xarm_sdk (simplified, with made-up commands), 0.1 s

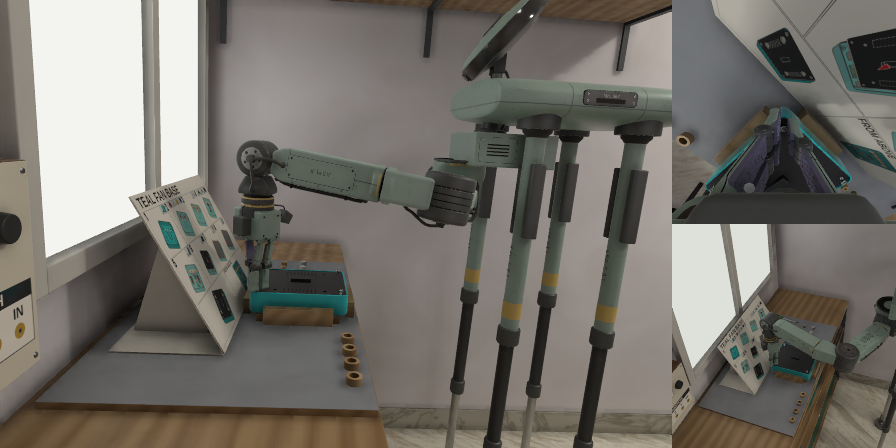R 707 277 854, 0 0 -100, 71 -70 0, 7. Base. Camera 600 1152 1144, -5 -98 -19, -100 4 6
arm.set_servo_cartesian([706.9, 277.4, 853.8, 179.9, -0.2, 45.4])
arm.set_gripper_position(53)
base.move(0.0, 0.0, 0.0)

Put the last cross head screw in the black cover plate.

arm.set_servo_cartesian([707.8, 274.5, 853.8, 180.2, -0.2, 17.3])
arm.set_gripper_position(0)
base.move(0.0, -0.1, 0.0)
